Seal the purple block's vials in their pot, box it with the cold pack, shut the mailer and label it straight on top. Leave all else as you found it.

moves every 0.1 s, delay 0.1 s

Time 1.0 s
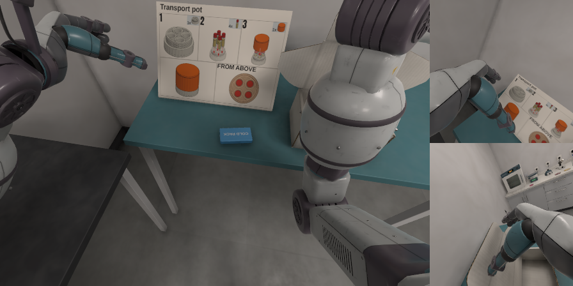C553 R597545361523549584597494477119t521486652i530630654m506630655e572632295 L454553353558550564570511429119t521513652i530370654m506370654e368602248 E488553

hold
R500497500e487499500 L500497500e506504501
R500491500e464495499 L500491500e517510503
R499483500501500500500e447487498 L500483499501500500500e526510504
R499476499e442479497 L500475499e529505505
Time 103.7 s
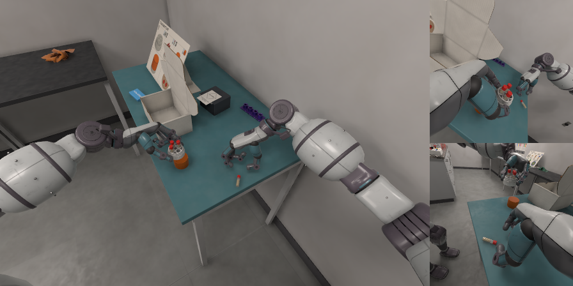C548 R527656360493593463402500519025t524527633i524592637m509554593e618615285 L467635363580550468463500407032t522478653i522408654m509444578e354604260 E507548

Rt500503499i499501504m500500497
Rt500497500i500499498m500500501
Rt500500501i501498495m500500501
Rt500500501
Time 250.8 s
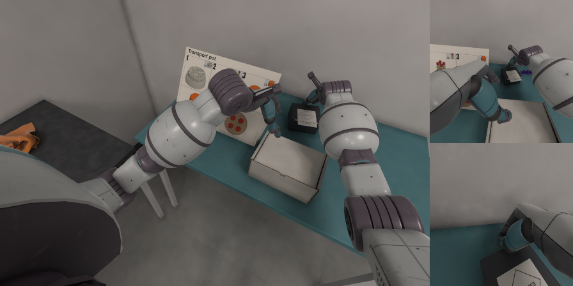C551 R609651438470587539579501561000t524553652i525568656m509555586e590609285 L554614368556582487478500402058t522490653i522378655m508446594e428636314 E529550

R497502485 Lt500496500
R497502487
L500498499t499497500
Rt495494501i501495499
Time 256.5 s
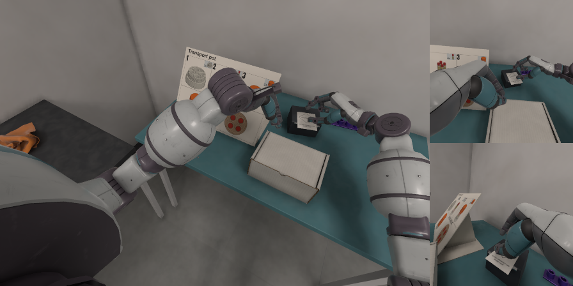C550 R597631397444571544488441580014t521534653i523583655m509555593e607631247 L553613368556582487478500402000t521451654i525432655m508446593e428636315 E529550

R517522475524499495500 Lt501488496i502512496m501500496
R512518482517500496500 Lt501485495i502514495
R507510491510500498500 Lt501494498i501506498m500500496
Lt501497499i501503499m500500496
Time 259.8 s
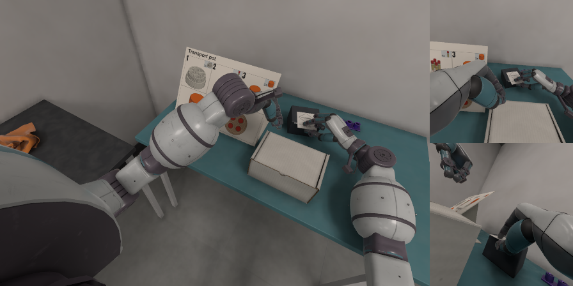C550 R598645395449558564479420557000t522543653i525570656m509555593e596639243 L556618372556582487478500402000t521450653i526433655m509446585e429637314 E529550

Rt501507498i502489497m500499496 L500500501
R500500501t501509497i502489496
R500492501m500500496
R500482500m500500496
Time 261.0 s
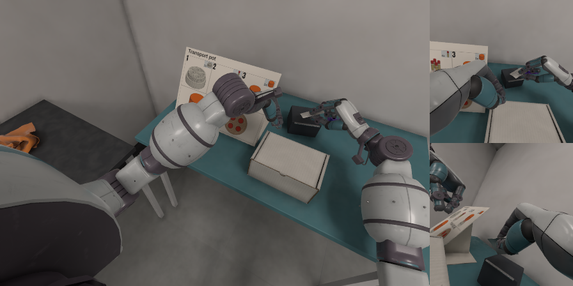C551 R594624389450555567486418556000t521547652i525565654m509555582e600641234 L556619372556582487478500402000t521450653i526433655m509446585e429637314 E529550

R460492441509513515500t501504499i500496499m500500499
R460492441509513515500i501496498m500500498e444528429
R460492442509513515500t501505499i501495498m500501497e447520430
R463493445508513515500t501506498i501495498e446513434
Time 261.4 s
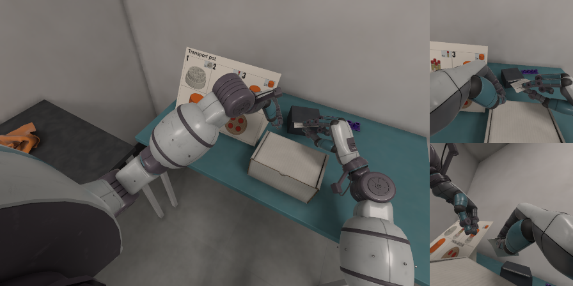C550 R580620368454538580511413547000t522547652i525564654m509555581e581654207 L556619372556582487478500402000t521450653i526433655m509446585e429637314 E529550

R468497454507511513500i501494498e443509447
R475501465506508510500m500500499e441505464
R485510480504504506500e445504482
R493518492e454503496
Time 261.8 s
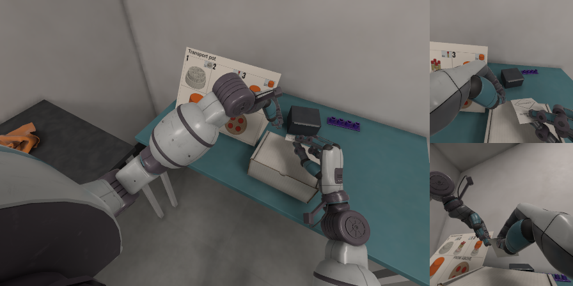C550 R567617348462521590534413535000t522548652i525564654m509556579e556658183 L556618372556582487478500402000t521450653i526433655m509446585e429637315 E529550

R498516499e473502502
R500509500500500501500
hold
hold
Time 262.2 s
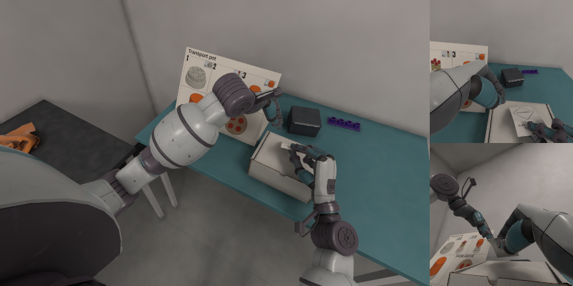C551 R566622346462520590535413534000t522548652i525564654m509556579e549658183 L556619372556582487478500402000t521450653i526433655m509446585e429637314 E529550

hold
R500500501
hold
hold
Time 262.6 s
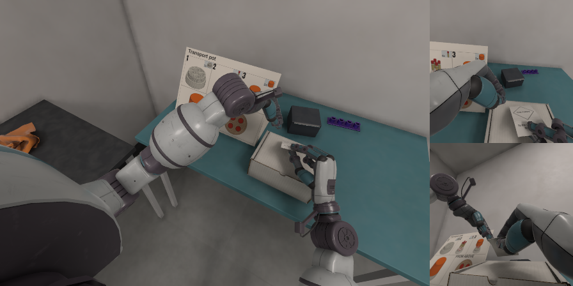C550 R566622346462520590535413534000t522548652i525564654m509556579e549658183 L556618372556582487478500402000t521450653i526433655m509446585e429637314 E529550

hold
R501500499 L500501500
L500501501
hold
hold
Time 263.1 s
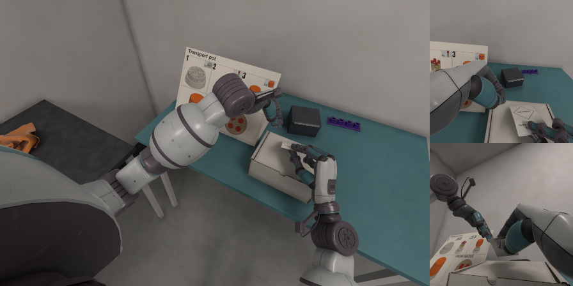C550 R566622346462520590535413534000t522548652i525564654m509556579e549658183 L556619372556582487478500402000t521450653i526433655m509446585e429637314 E529550

hold
Re506500498
Re517499495
Re525498493 Li500503499
Rt502506498e527497493
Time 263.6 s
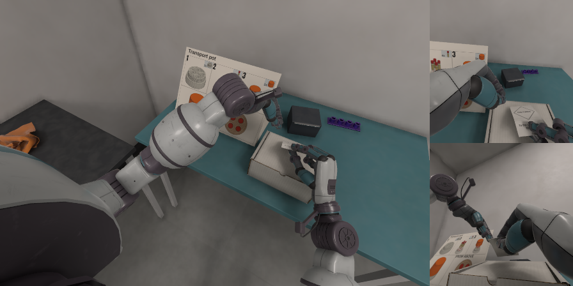C550 R566622346462520590536413534000t522548652i525564654m509556579e552658182 L556619372556582487478500402000t521450653i526433655m509446585e429637314 E529550

Re525496493
Re523496494
Re519497496 L500500500
R499504500501503500500t502505499i501495499 L506503496
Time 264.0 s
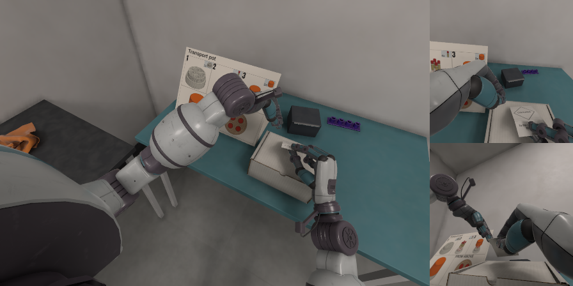C550 R566622346462520590536413534000t522548652i525564654m509556579e562657180 L556619372556582488478500402000t521450653i525433655m509446585e429637314 E529550

R500507501502507500500t501502500i500498500e464505503 L514505492
R499510501503508500500t501501500i500499500m500499502e447505506 L519507489
R500512501503508500500m500499503e447503508 L521508487
R500513501502506500500m500499503 L522509487
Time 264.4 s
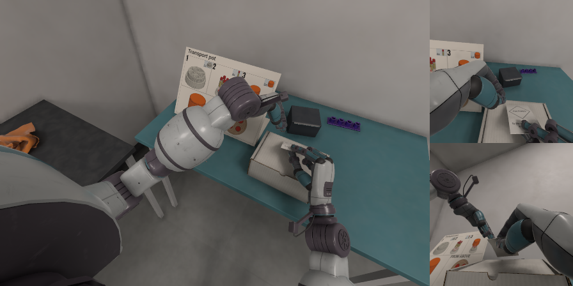C550 R566625347470517594538412528000t522547652i525564655m509555580e547658181 L562621369556582487478500402000t521450653i525433655m509446585e435639313 E529550

R500512500t501503499i500498499 L523510486
R501507500t501502499i500499499 L521514488
Ri500498500m500500501 L518521489
R500501500t501502500 L510527492
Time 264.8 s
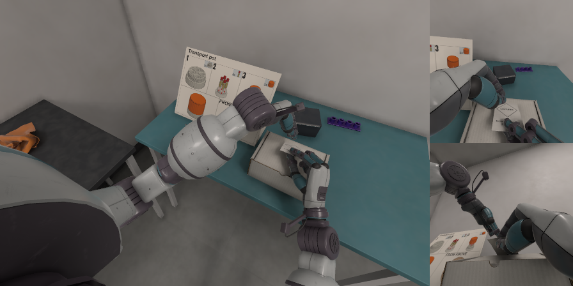C550 R566629347473516595539412526000t522547652i525565654m509555582e541658182 L570626364556582487478500402000t521450653i525433655m509446585e441642309 E529550

Rm500500501 L504528496
Rm500500501 L499524499e491504490
Rt501504499i501496499 L499519499i500502500e492502493
Rt502506499 L500510500
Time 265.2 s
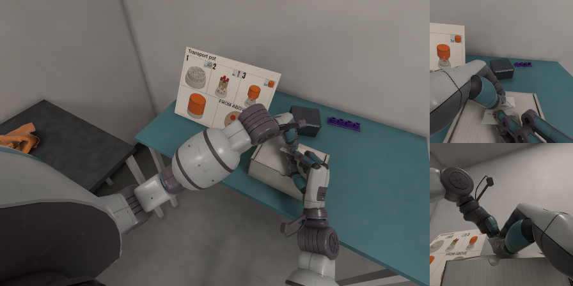C550 R567629347473516595539412526000t522546653i525565655m509555583e541658182 L572635362556582487478500402000t521450653i525433655m509446585e439644305 E529550

Rt503508498i501495498 Lt500494498i501506498
Rt503509498m500500499 Lt499492497i501509497m500500497
Rt503509497i501494498m500501497 Lm500500496
Rt503509497i501493498 L502508501t499493497i502507497
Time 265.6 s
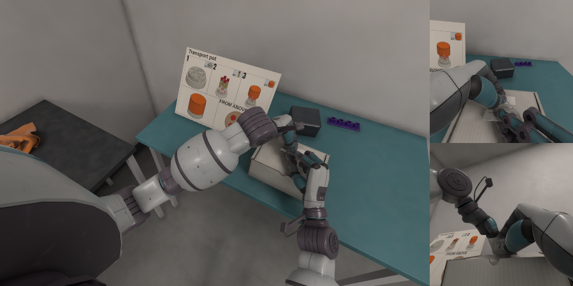C550 R567629347473516595539412526000t521547653i525564655m509555583e541658183 L572636362556582487478500402000t523449652i526433655m509445584e439644306 E529550

Rt502506498i501495498m500500499 Lt499494497i502507497m500499497
R501498501t500501500i500499500m500499502
R502497501t500499500i500501500 Li500506498m500499498
R502496502i500501500 L502507501t498494497
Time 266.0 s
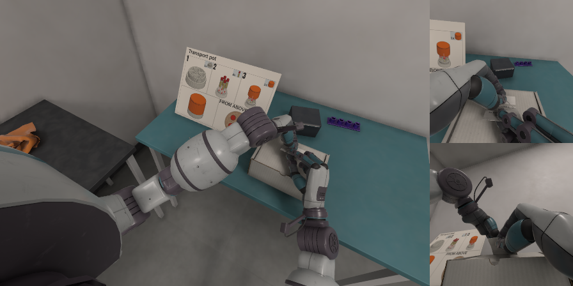C550 R567629347473516595539412526000t521547653i525565655m509555582e542658183 L572636362556582487478500402000t524449652i527434655m509444580e439644306 E529550

R502496502t501499500i500503500 Lt498495497
R502496502i499505500 Lt498494498
R502496502t501499499i499509500 Lt499492498i501507498
R502498501t501495499i498514499m500500504
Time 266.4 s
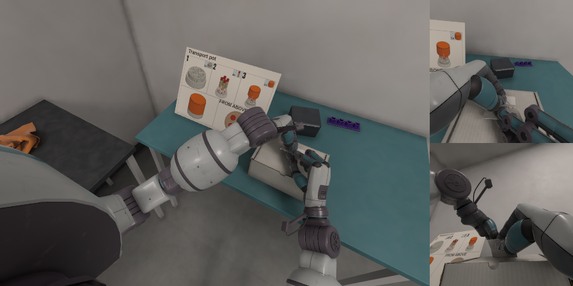C550 R567627348473516595539412526000t520543654i526563654m509555583e542658183 L572636362556582487478500402000t524450651i526434655m509444579e438644305 E529550

Rt501495499i497520498m500500507 Lt498491498i500508497
Rt502496499i498518498m500500507 Lt498491498i500508497
Ri499505501m500500503
Rt501499500i500496502m499500503 Lt499491498i501509497
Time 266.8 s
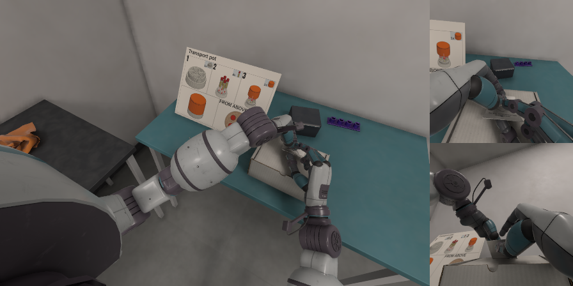C550 R568627348473516595539412526011t521536653i523581653m509554589e543658183 L572636362556582487478500402000t523449652i525434655m509444579e438644306 E529550

Ri501493502
Rt501501501m500500503
Rt501502500m500500503 Lt499491498i501511497
Rt501503500
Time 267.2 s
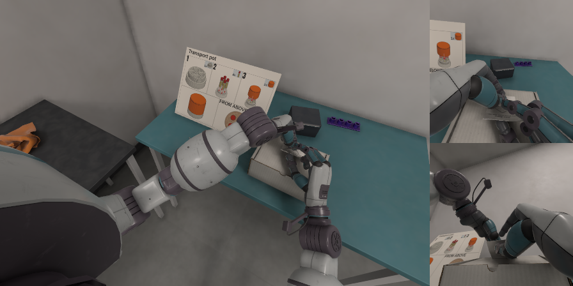C550 R568627348473516595539412526010t521535653i524577655m508554593e543658183 L572636362556582487478500402000t523448653i525433655m509444579e438644306 E529550

R500500501m500500501
R499500499m500500499
R497500496t501502500 Lt499492497i502509497
R497500494 Lm500500501
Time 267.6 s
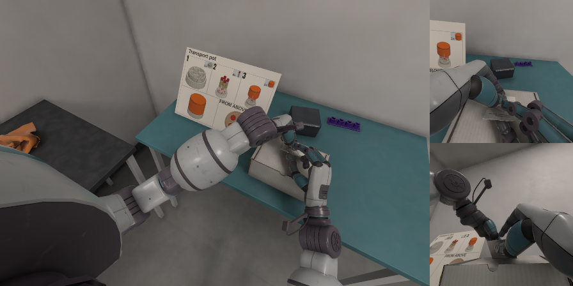C550 R567627347474516595539412526009t521536653i524577655m508554594e542658182 L572636362556582487478500402000t523448653i525433656m509444579e438644306 E529550

R496499494
R496499494t504505500 Lt499490497i501511496
R496499492t505506499 Lm500500499
R495498490t507507499 Lt499491497i502510497
